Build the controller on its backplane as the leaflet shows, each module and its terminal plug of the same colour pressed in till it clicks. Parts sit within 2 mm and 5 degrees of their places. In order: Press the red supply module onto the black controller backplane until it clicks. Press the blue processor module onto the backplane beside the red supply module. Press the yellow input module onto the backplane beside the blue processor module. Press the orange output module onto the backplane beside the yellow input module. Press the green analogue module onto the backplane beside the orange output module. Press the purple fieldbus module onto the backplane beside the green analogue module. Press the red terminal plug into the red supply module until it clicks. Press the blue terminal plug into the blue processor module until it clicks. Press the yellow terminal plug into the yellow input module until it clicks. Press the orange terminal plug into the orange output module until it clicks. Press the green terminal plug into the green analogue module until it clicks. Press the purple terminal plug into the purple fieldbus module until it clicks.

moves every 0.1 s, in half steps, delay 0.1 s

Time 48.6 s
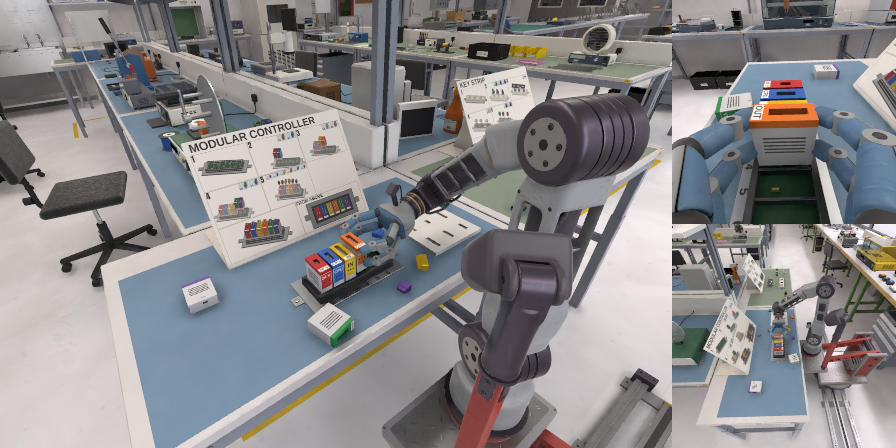C533 R504612397421527444442500582052t518467646i518534646m482534646r482467646e574540359

R500516500
R500518500
R500518500
R499520501
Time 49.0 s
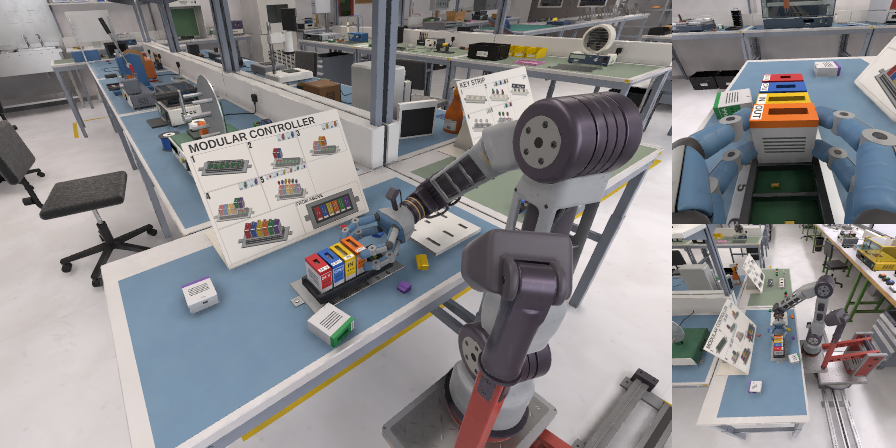C533 R505614396421526444442500582052t519467646i518534646m482534646r482466646e573540361

R499520501
hold
R499510501t500526492i500463487m500463487r500537487
R499502501
R499498501i500462486m500462486r500538486
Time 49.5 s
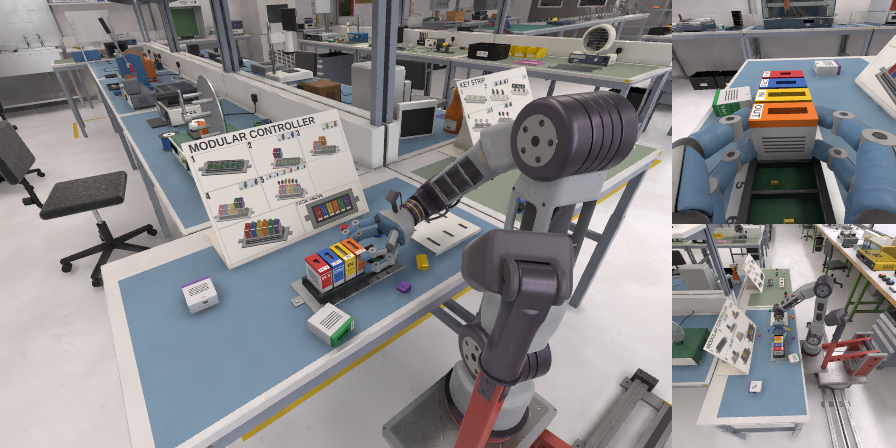C533 R505615396421526444442500581052t519466646i518534646m482534646r482466646e573540361

R499498501499500499500
hold
hold
R500502500t500520494i500471491m500471491r500529491
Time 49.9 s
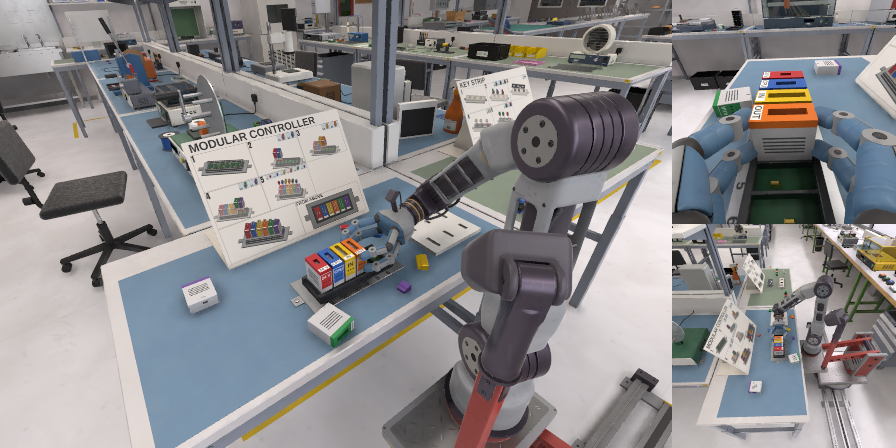C533 R505615396421526444442500581053t519465646i518534646m482534646r482465646e573540361

Rt500507498i500490498m500490498r500510498
Rt500499500i500500501m500500501r500500501
Ri500501500m500501500r500499500
Rt500499500
Rm500500499r500500499
Rt500498500i500502500m500502500r500498500
Rt500494500i500507500m500507500r500493500
Rt500491500i500510500m500509500r500491500
Rt500494500i500507500m500506500r500494500
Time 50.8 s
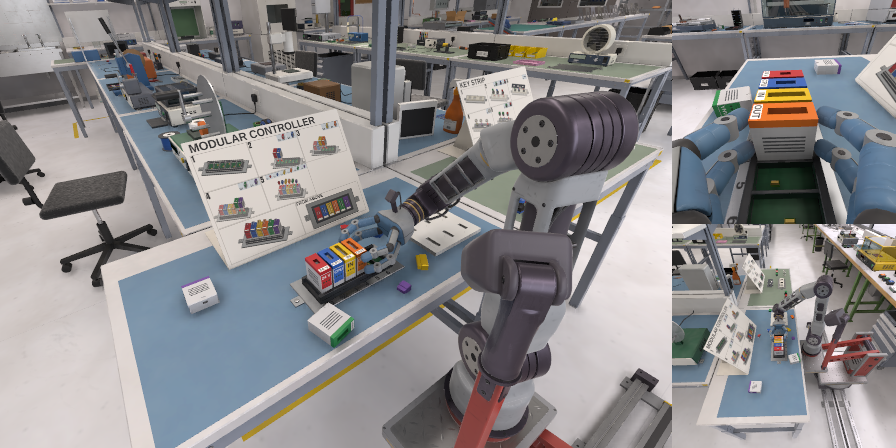C533 R505615396421526444442501581067t519458646i518541646m482541646r482459646e573540361

Ri500503500
R500494500
R500484500
R499462499
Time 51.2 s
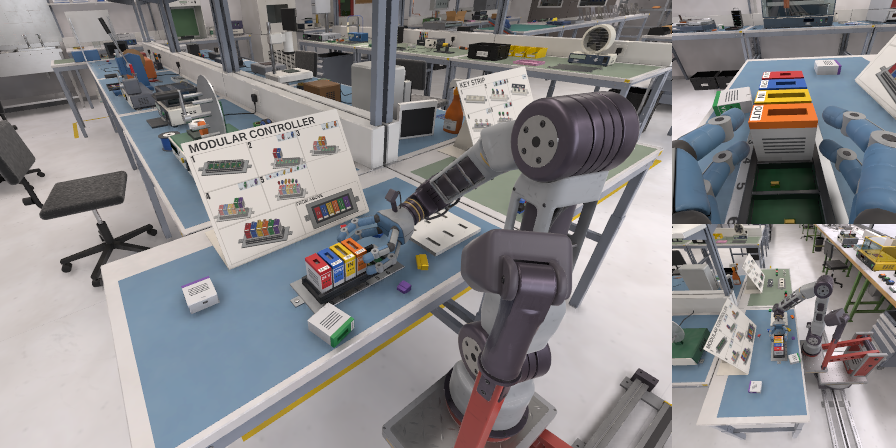C533 R505614396421526444442501581073t519456646i518544646m482544646r482456646e573540360

R497436497501496499500
R494418480508482492500
R489410455520460480500
R487424434531442472500
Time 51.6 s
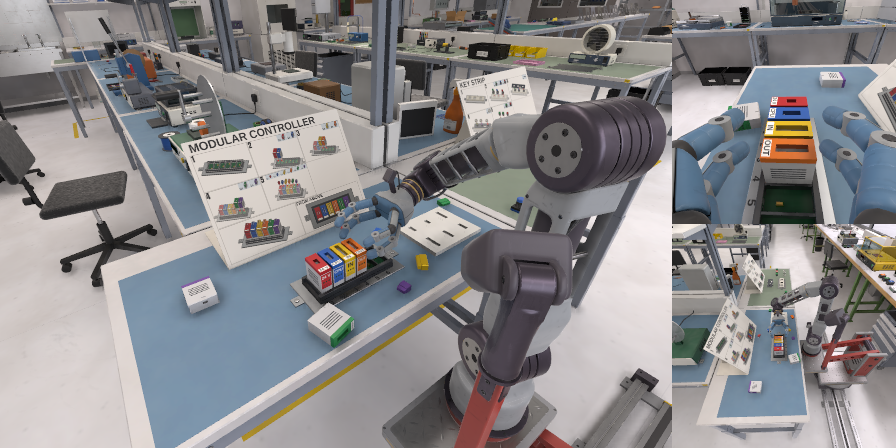C533 R504599392432535436432500573073t519456646i518544646m482544646r482456646e576540351

R487452425540430469500
R490478428548426472500
R493490434552426476500
R494494443554430483500
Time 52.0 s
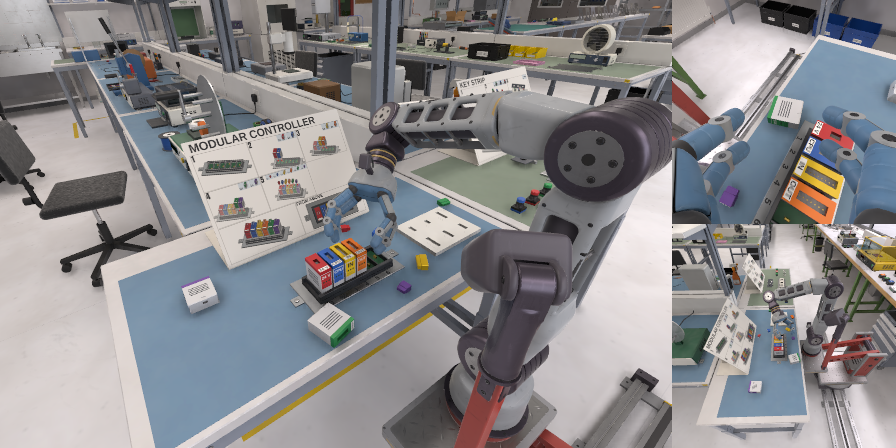C533 R504593375483572433403499524073t519456646i518544646m482544646r482456646e580540351

R493496451555434490500
R490498456557436497500
R486498458557436503500
R480504460555438510500
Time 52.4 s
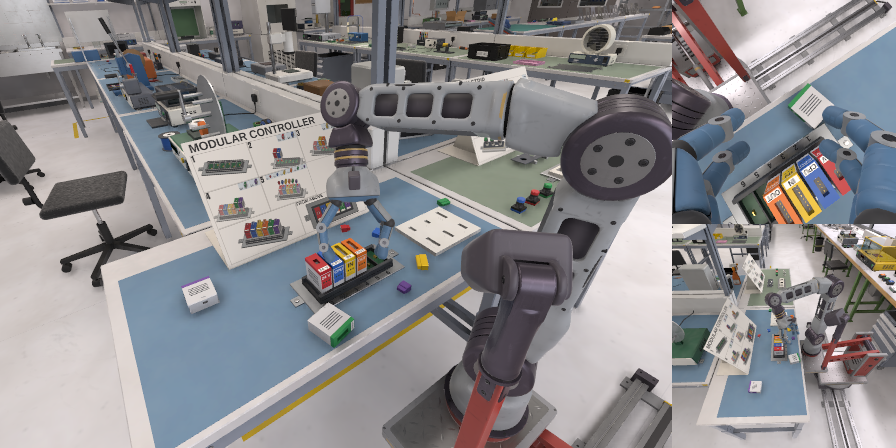C533 R503594369507592461401500483073t519456646i518544646m482544646r482456646e583541353

R476512459555438516500
R473528459554440523500
R469544455550440530500
R472556455542446531500
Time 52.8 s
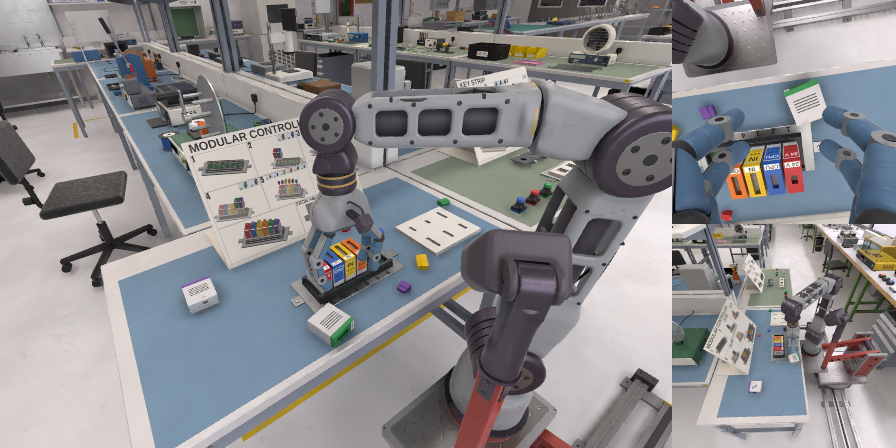C533 R497599361500600500418500443073t519456646i518544646m482544646r482456646e590541357

R476566459534454528500
R483562469523468523500
R490546482513482516500
R494528492504492507500
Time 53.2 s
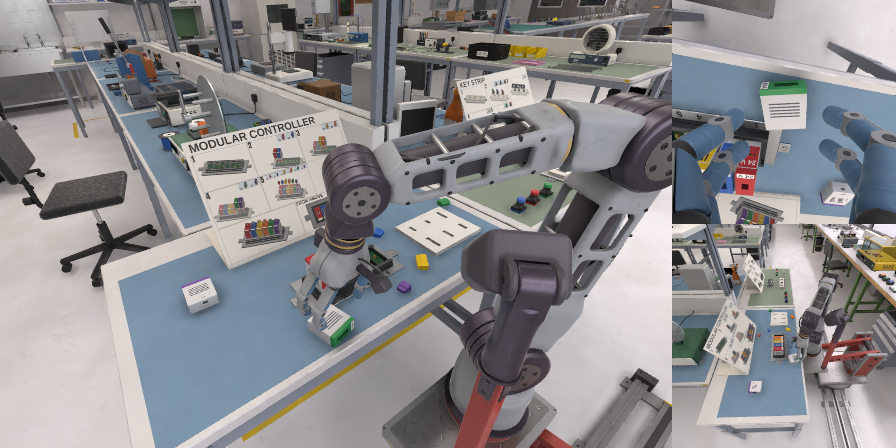C533 R493611355482597517435501424073t519456646i518544646m482544646r482456646e596542361

hold
hold
hold
R503508503
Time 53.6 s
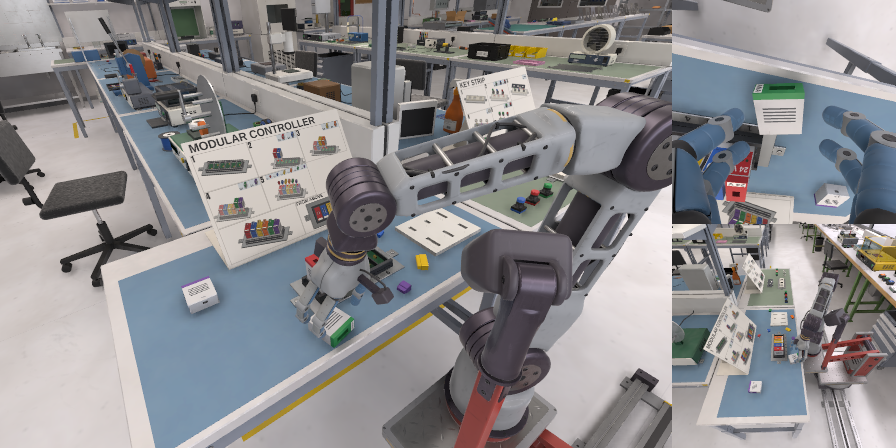C533 R492612355481597517436500424073t519456646i518544646m482544646r482456646e596542361

R504518504
R507532504499500501500
R506540503
R504540504
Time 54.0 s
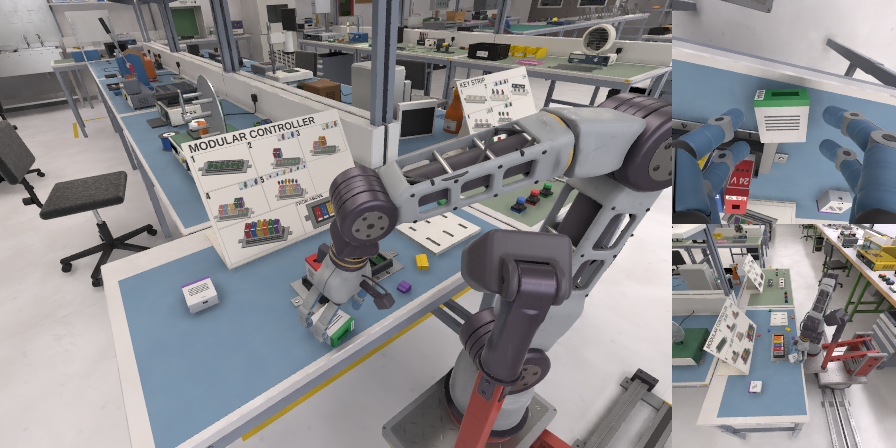C533 R493618356480597516436499424073t519456646i518544646m482544646r482456646e597543361

R501534501
R500524500
R500516500
hold
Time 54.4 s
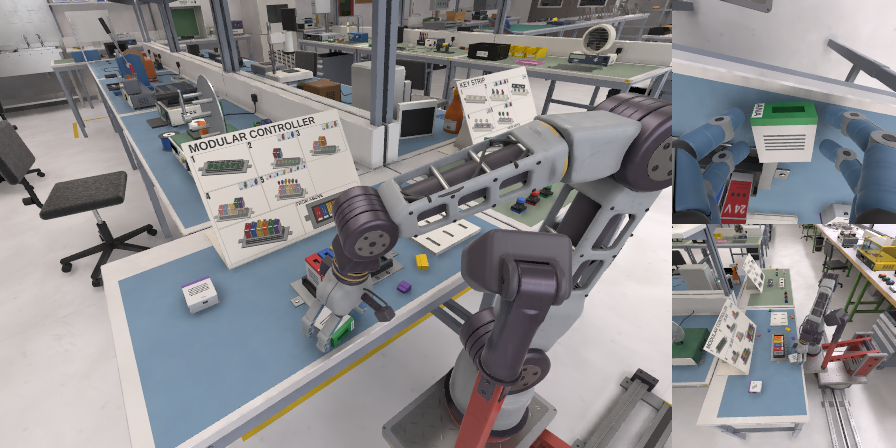C533 R494623356480597516436500424073t519456646i518544646m482544646r482456646e596542361

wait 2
Rt500504500i500496500m500496500r500504500
Rt500508500i500493500m500493500r500507500
Rt500510500i500490500m500490500r500510500
Rt500503500i500495500m500495500r500505500
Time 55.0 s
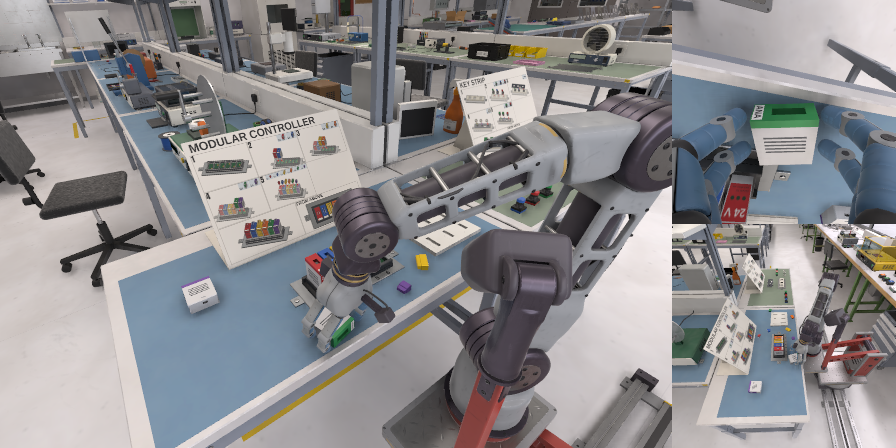C533 R494624356480597516436499424063t519461646i518540646m482540646r482460646e596542361

Rt500514498i500479496m500479496r500521496
Rt500526492i500462487m500462487r500537487
Rt500536487i500451478m500451478r500549478
Ri500453479
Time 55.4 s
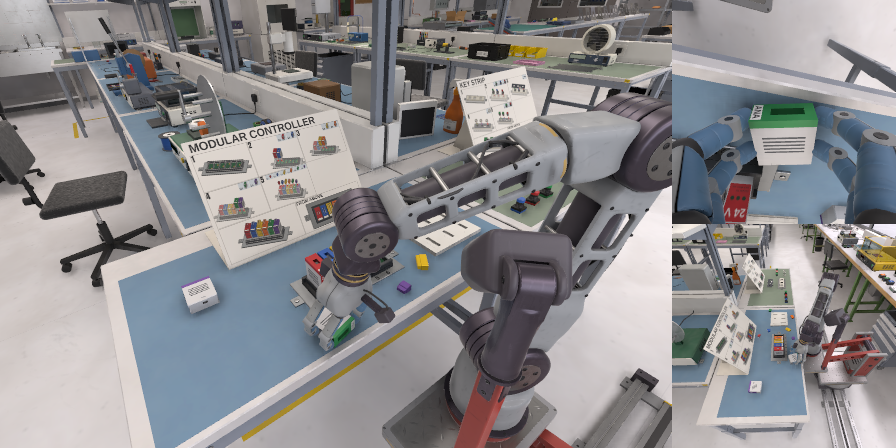C533 R494624356480597516436500424052t519466646i518534646m482534646r482466646e596542361

R500494500t500533488i500454480m500454479r500546479
R503484503t500531489i500456481m500456481r500544481
R508466511494508494500t500529490i500458483m500457483r500542483
R521448524489522489500t500529491i500459484m500459484r500541484
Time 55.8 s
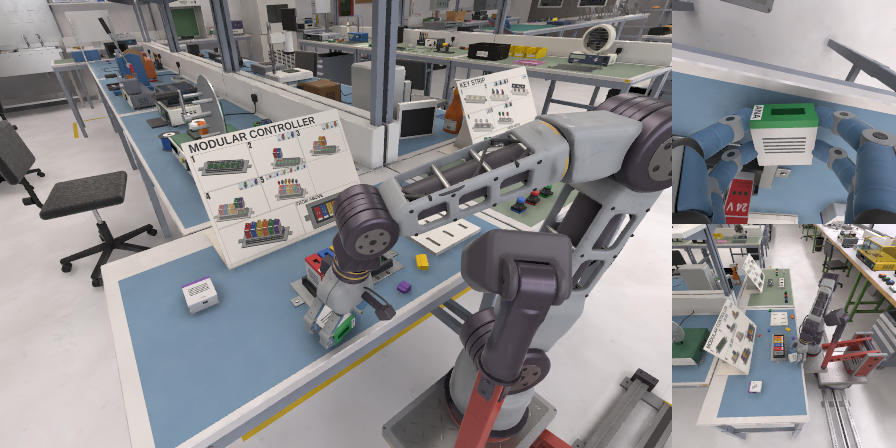C533 R494620357482597515434499425051t519467646i518534646m482534646r482467646e597543361

R534428537480536480500t500528491i500460484r500540484
R548414545470548473500i500460485m500460485
R554408545460558469500
R554410540455564472500
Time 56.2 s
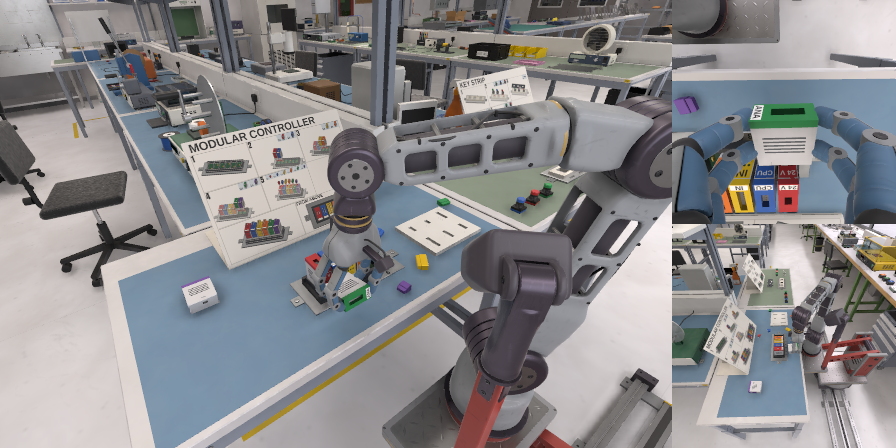C533 R504604365501600498414500449051t519467646i518534646m482534646r482467646e596542355

R547416533450564476500
R537424525446564480500t499527491i500461485r500539485
R525436525445564487500
R516448527445564493500
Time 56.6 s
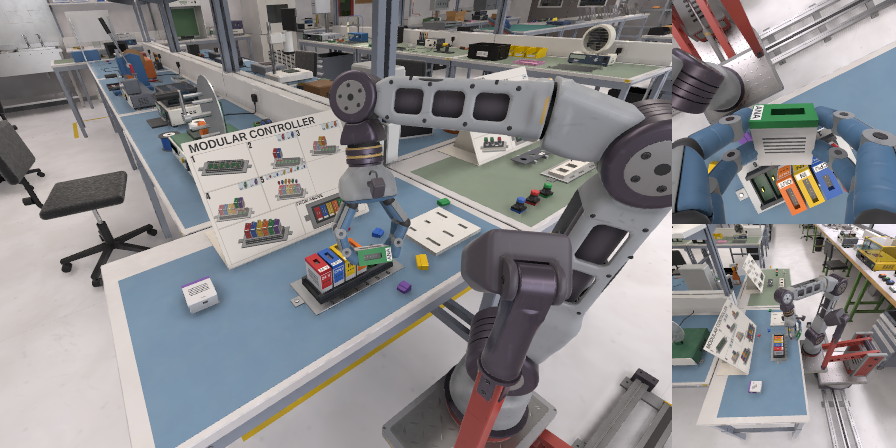C533 R512588369504591460400501492051t518466646i518534646m482534646r482467646e590542349

R507464533445562501500
R500478540445562507500
R496490552448562516500
R494500565449562523500
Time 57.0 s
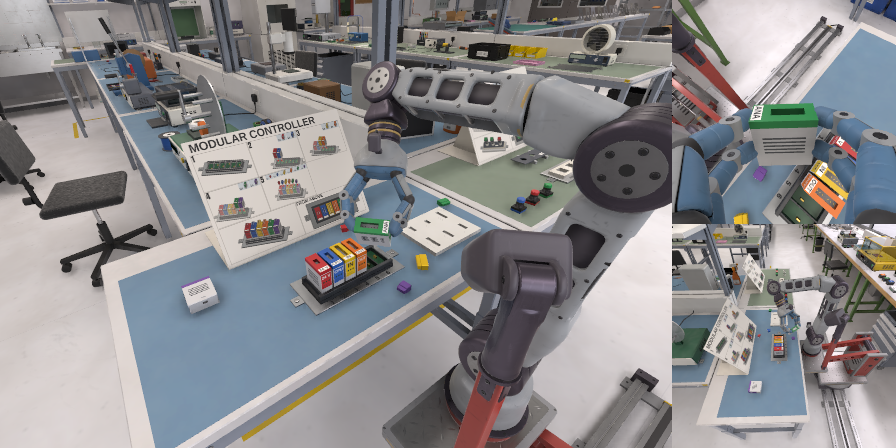C533 R511582376476569431407503535051t518466646i518534646m482534646r482467646e583541345

R499516578455564528500
R506534591459564533500
R513558592466558534500
R517586582475548531500
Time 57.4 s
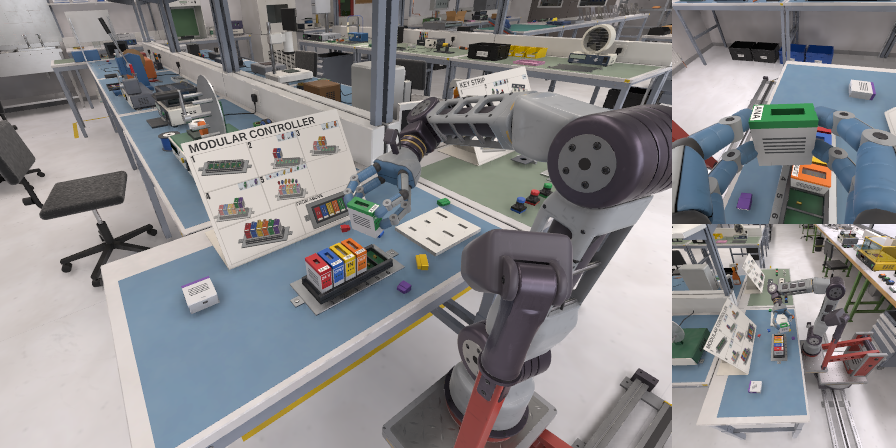C533 R510587394434537435430501572051t518466646i518534646m482534646r482467646e577541348

R516600558486532520500
R510598527494516508500
R503576506
R499550499
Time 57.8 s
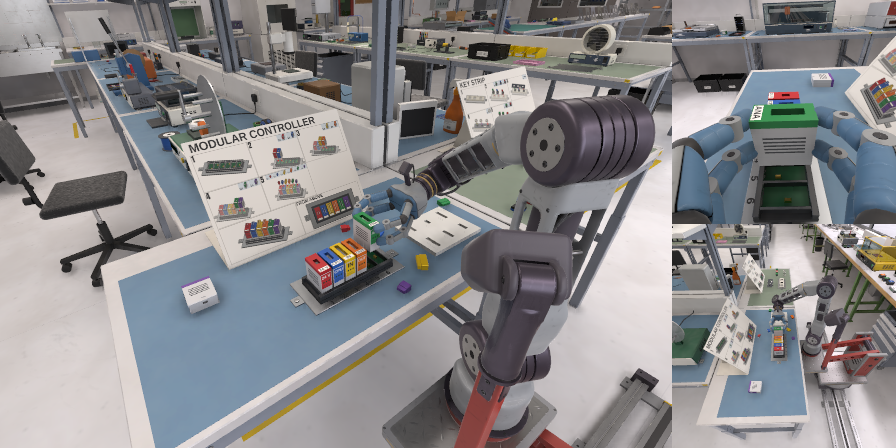C533 R512605402421525444442501581051t518466646i518534646m482534646r482467646e574540359

R500528500
hold
hold
hold
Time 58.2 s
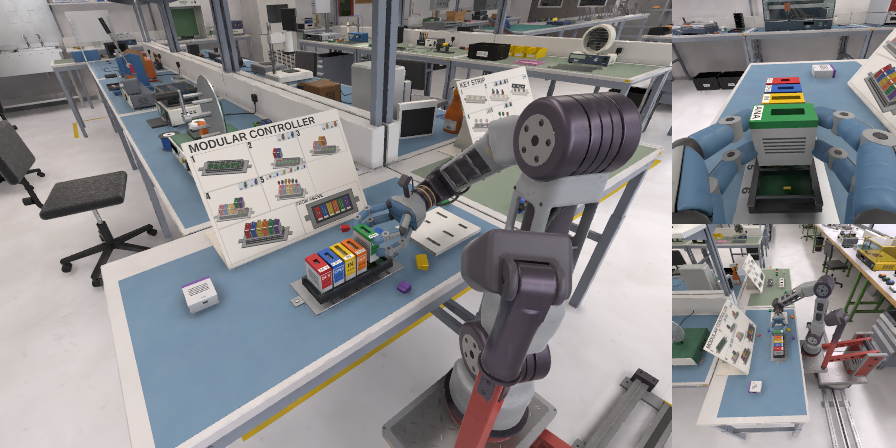C533 R512609402422526444442500581051t518466646i518534646m482534646r482467646e574540361

R496504496
R493510493499500499500
R494514494
R496514499
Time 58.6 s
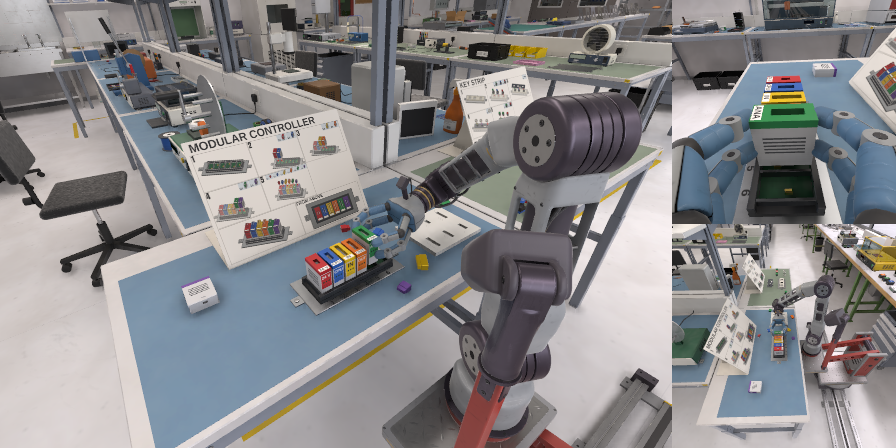C533 R511611401422526443442501581051t518466646i518534646m482534646r482467646e573540361

R497514500
R499514499
R501516499
R500518500
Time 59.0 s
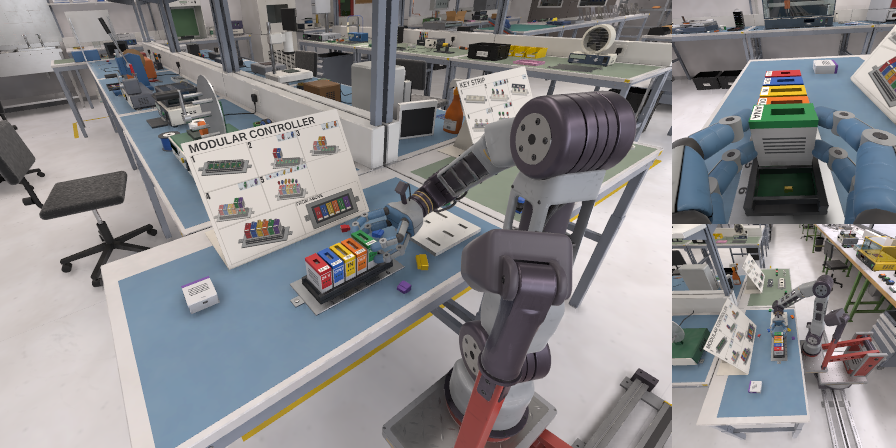C533 R510614401422526443442501581051t518466646i518534646m482534646r482467646e573540363

R500518500
R500518500
R499516499
hold
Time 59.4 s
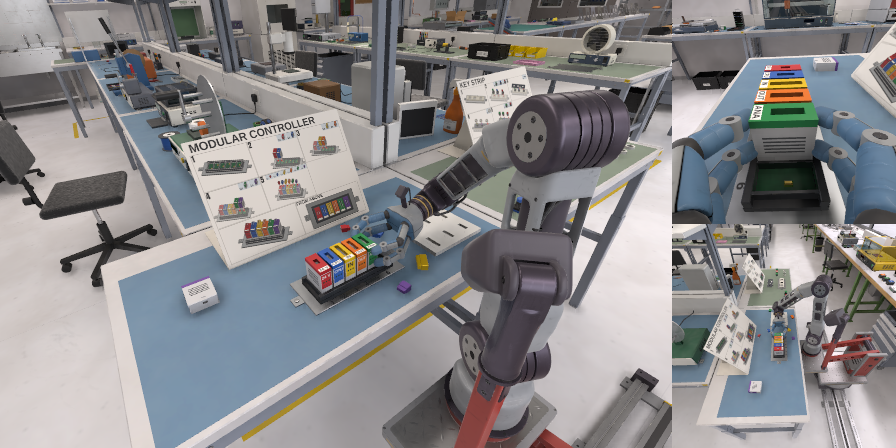C533 R511615401422526443442501581051t518466646i518534646m482534646r482467646e573540365

R497504500t500528491i500460484m500459484r500540484
R499496499
hold
hold
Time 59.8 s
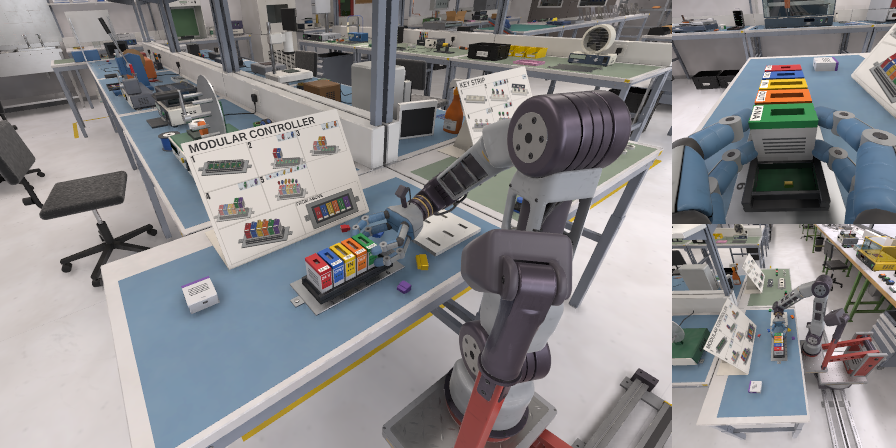C533 R510615401422526443442501581052t518466646i518534646m482534646r482466646e573540364

R500498500
hold
Rt500522494i500469490m500468490r500531490
Rt500508499i500489498m500489498r500511498
R500500500t500499500i500500501m500500501r500500501
Ri500501500m500501500r500499500
Rt500499500
Rr500500499
Rt500498500i500502500m500502500r500498500
Rt500493500i500507500m500507500r500493500
Rt500491500i500510500m500509500r500491500
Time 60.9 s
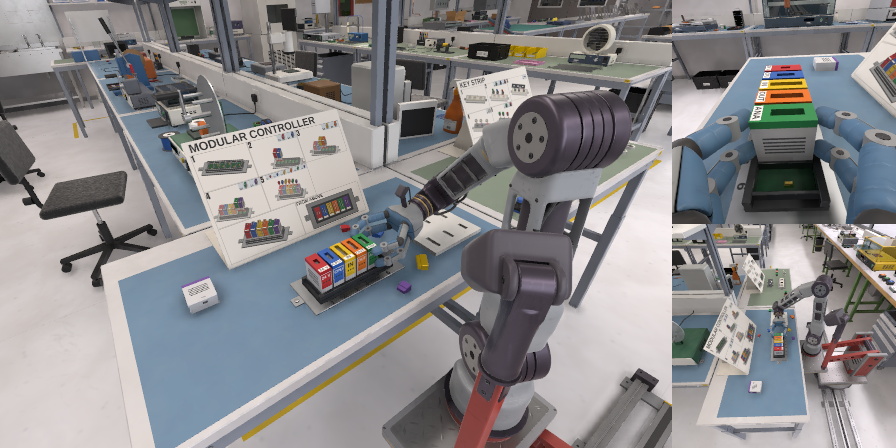C533 R510615401422526443442501581058t518463646i518537646m482537646r482463646e573540364

Rt500494500i500507500m500506500r500494500
Ri500503500
R500498500
R500488500
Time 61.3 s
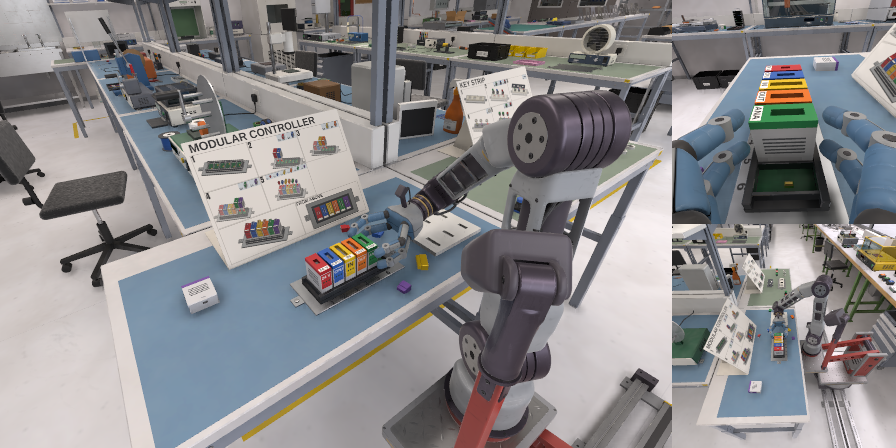C533 R510615401422526443442501581073t518456646i518544646m482544646r482457646e573540364

R497472500
R494448500499500499500
R486428497493496490500
R462418493480490472500
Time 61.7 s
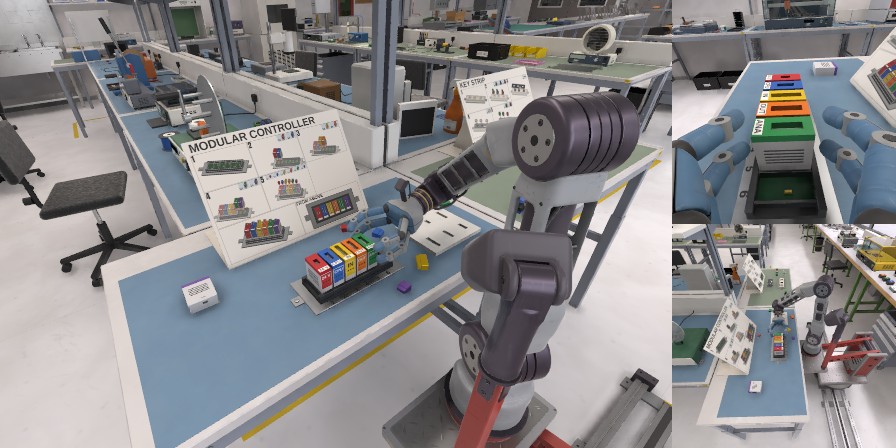C533 R509605400423528442441504581073t518456646i518544646m482544646r482456646e574540358

R432424489469484452500
R409446486466482435500
R397470482469484424500
R391488479475490415500
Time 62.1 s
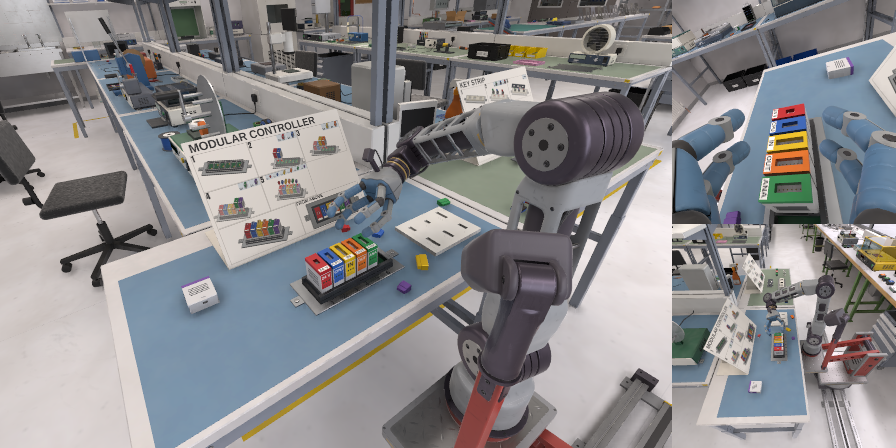C533 R496594397442540429441540570073t518456646i518544646m482544646r482456646e570540364

R390494477483496412500
R390498477493504411500
R390500477503510412500
R391500476511518418500
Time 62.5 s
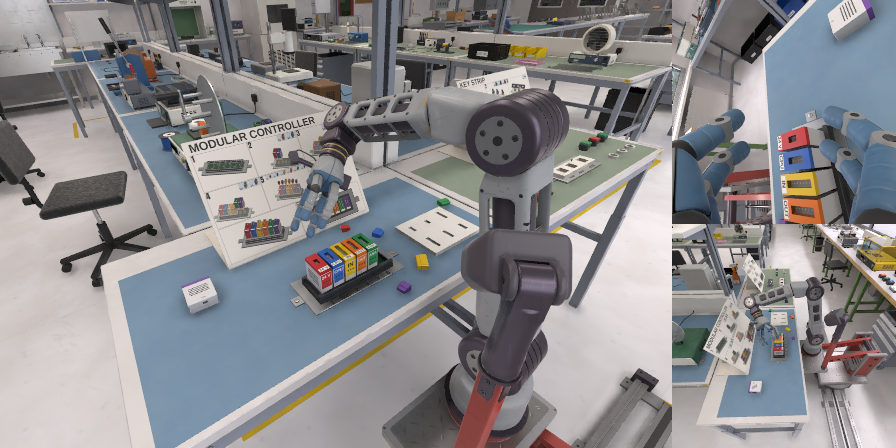C533 R475593392476560424477573565073t518456646i518544646m482544646r482456646e553544377

R395500475520524424500
R398500475527528431500
R398506475531534438500
R397514473537540443500
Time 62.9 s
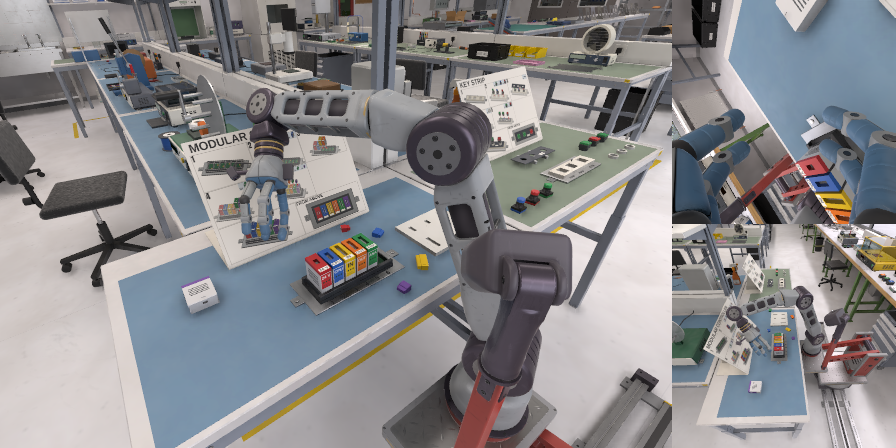C533 R454594388502578437526560576073t518456646i518544646m482544646r482456646e532552381

R394526473542546449500
R393544472547554456500
R395556472548556466500
R412560475542550477500
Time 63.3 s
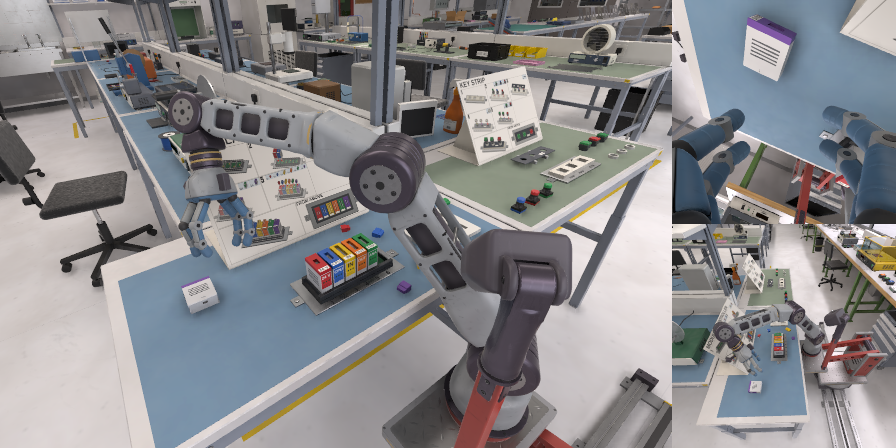C533 R433600382514591462567520572073t518456646i518544646m482544646r482456646e509565378

R434558482533540487500
R462544490520526494500
R479530496510514499500
R493514499504506501500
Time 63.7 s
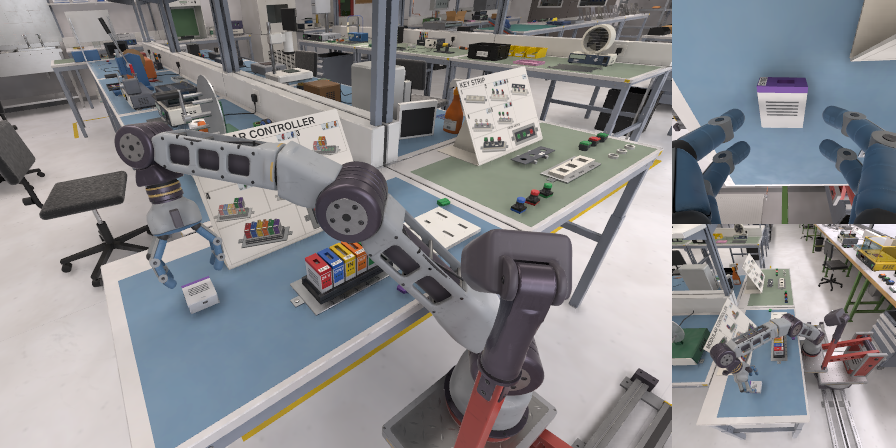C533 R421611379515596477583500555073t518456646i518544646m482544646r482456646e501570374

hold
hold
hold
R500508503
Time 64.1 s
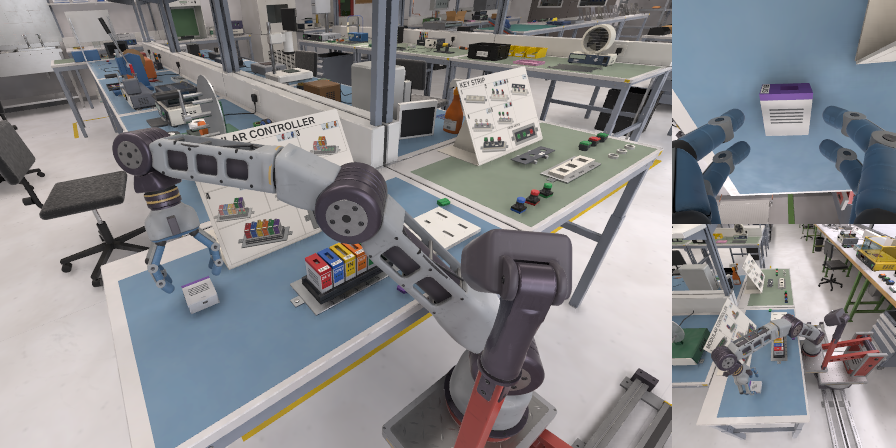C533 R420612379514597478584500554073t518456646i518544646m482544646r482456646e502570374

R501518504500498500500
R501530504
R503534503
R501536501
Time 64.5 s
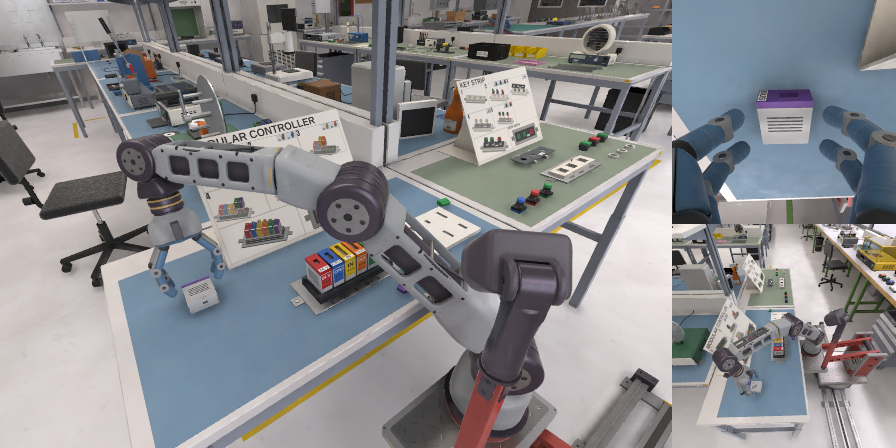C533 R421617380514597478584500555073t518456646i518544646m482544646r482456646e503569374

R500532500
R500524500
R500514500
hold
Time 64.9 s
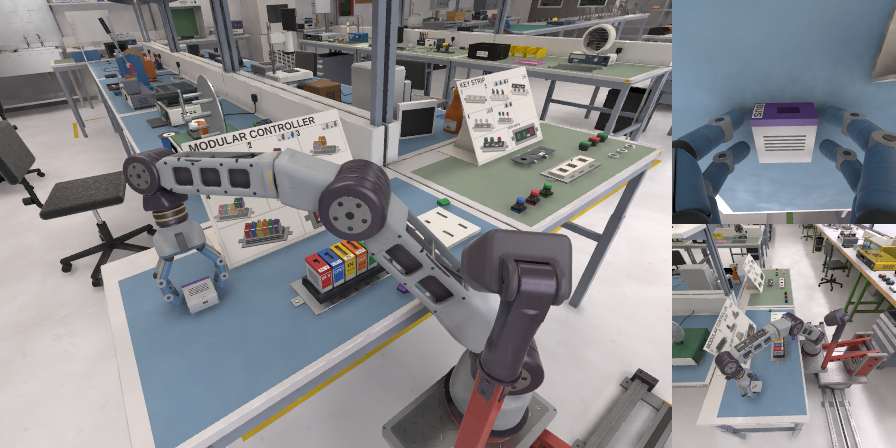C533 R421623380514597478584500555073t518456646i518544646m482544646r482456646e503569374

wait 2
Rt500504500i500496500m500496500r500504500
Rt500508500i500493500m500493500r500507500
Rt500510500i500490500m500490500r500510500
Rt500503500i500495500m500495500r500505500
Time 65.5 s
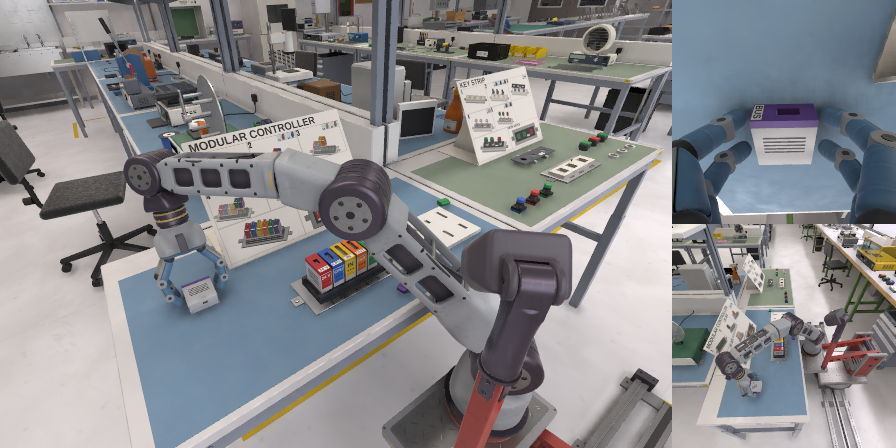C533 R421623380514597478584500555060t518463646i518539646m482538646r482462646e504568374

Rt500514498i500479496m500479496r500521496
Rt500504500i500494500m500494500r500506500
Rt500517496i500476494m500476494r500525494
Rt500530491i500459485m500459485r500542484
Rt500536487i500451478m500451477r500549477
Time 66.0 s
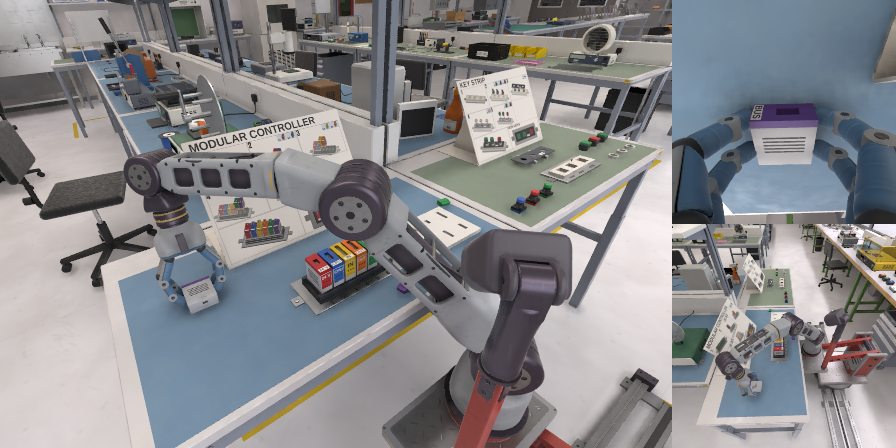C533 R421623380514597478584500555051t518467646i518534646m482534646r482467646e504568374

Rt501534487i500453479m500452478r500548478
R501494501500498500500t501531489i500456481m500455481r500544481
R504484501500496503500t500529490i500459483m500458483r500541483
R518466504497492508500t500527491i500460485m500460485r500539485
R538446510492486517500t500526492i500462486m500462486r500538486
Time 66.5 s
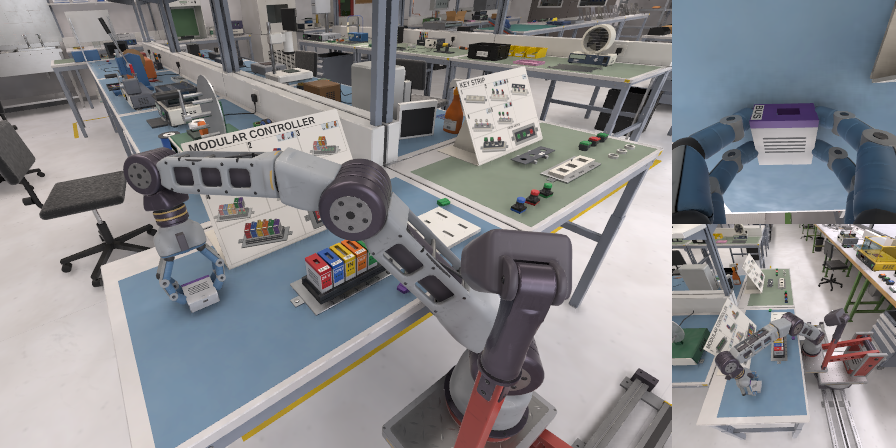C533 R421621380513597478583502556051t518467646i518534646m482534646r482467646e506566374

R562426517486476525500t500525492i500463487r500537486
R586412524483466537500m500463487r500537487
R605406528483458548500r500536487
R615408532484456555500
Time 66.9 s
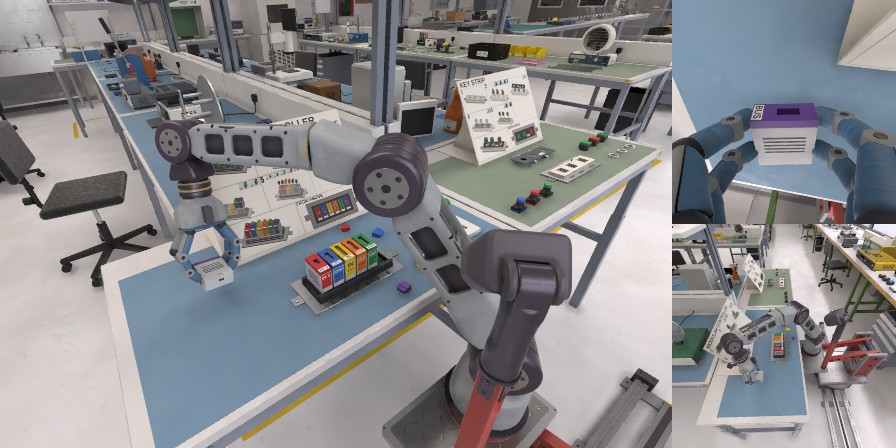C533 R435605384497595469568524570052t518467646i518534646m482534646r482467646e530551374

R620414532487454558500
R624420534492454562500
R627432534496454566500
R627448534500456568500t500524493i500464488
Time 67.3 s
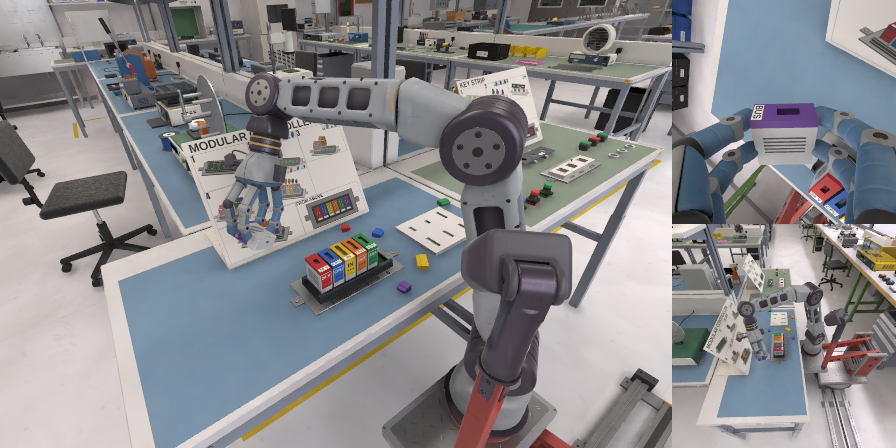C533 R459588391470585456526551582052t518467646i518534646m482534646r482467646e560541367

R626464532504460569500
R623480532509464568500
R622494531511468568500
R619502531514472568500
